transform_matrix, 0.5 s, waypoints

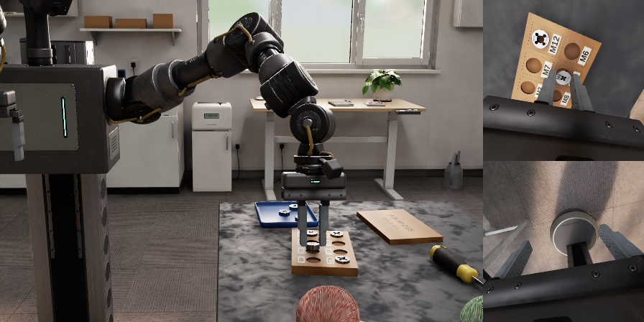R 457 21 1027, 0 0 -100, 0 -100 0, 110. L 559 633 889, 17 0 -99, 0 -100 0, 24. Camera 1479 470 1243, -97 3 -22, 3 100 0
right matrix: 1.000 -0.001 -0.001 0.457 -0.001 -1.000 0.000 0.021 -0.001 0.000 -1.000 1.027; gripper: 0.110
left matrix: 0.985 0.001 0.173 0.559 0.002 -1.000 -0.001 0.633 0.173 0.001 -0.985 0.889; gripper: 0.024

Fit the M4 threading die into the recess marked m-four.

right matrix: 1.000 -0.001 0.000 0.456 -0.001 -1.000 0.000 0.021 0.000 0.000 -1.000 1.027
left matrix: 0.985 0.002 0.171 0.558 0.002 -1.000 -0.001 0.633 0.171 0.001 -0.985 0.886; gripper: 0.013
